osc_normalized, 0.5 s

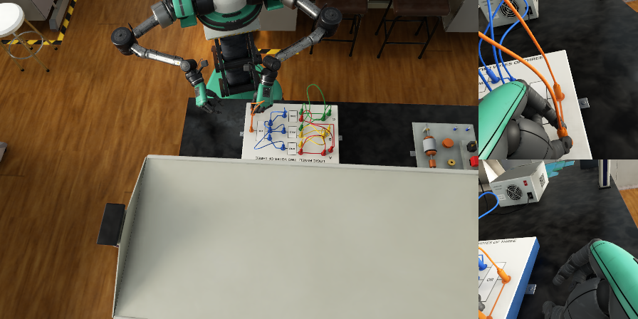R 544 -134 113, 33 66 -67, 90 -43 1, 12, tips 15 27 124, 15 66 125, 6 43 74, -10 40 66, -22 39 60. L 565 5 78, -4 -43 -90, -100 7 1, 0, tips 16 -35 123, 16 -56 125, 7 -45 63, -10 -43 56, -22 -42 51. Base. Camera 1359 -93 1396, -40 0 -92, 18 98 -8

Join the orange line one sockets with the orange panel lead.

[0.000, 0.000, 0.000, 0.000, 0.000, 0.000, 0.74, 0.000, 0.000, 0.000, 0.000, 0.000, 0.000, 0.000, 0.000, 0.000, 0.000, 0.000, 0.000, 0.000, 0.000, 0.000, 0.000, 0.003, -0.055, 0.000, 0.000, 0.000, 0.99, 0.000, -0.009, -0.007, 0.000, 0.000, 0.000, 0.000, 0.000, -0.007, 0.000, 0.000, 0.000, 0.000, 0.000, 0.000, 0.000, 0.000, 0.000]
